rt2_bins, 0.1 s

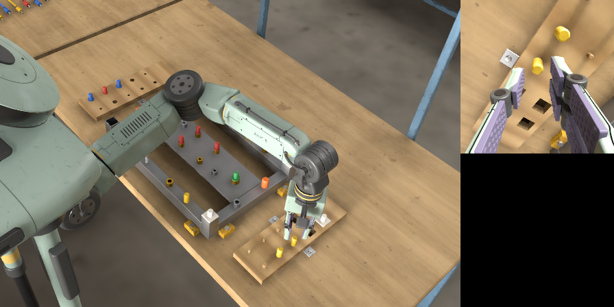R 573 -402 79, 0 1 -100, -49 87 0, 28. Base. Camera -139 -736 1146, 54 42 -73, 67 -74 6

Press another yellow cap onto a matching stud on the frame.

0 128 128 128 128 128 128 195 128 128 128
